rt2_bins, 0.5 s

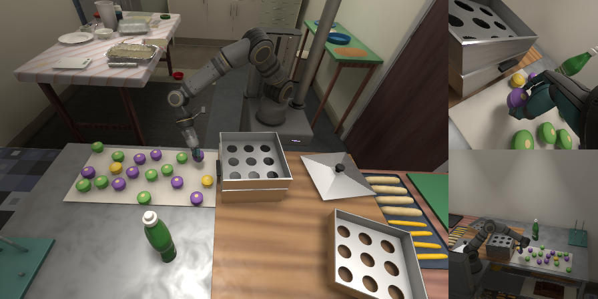R 339 -322 963, -4 17 -99, 97 25 0, 25, tips 13 14 105, 13 68 105, 5 37 56. Base. Camera 864 -237 1554, -69 2 -73, -2 100 4

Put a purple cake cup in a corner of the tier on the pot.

0 148 177 199 128 127 167 221 128 128 128 128 128 128 128 129 127 128 128 128
